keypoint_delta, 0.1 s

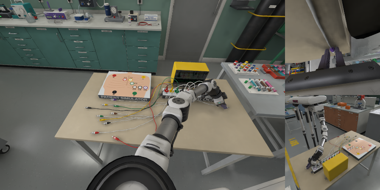R 568 640 486, 69 69 -21, 26 2 96, 17. Base. Camera 1476, 0 74 68, 100 0 0

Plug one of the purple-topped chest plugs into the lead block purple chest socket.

R501505500504500516495499484 B500500500
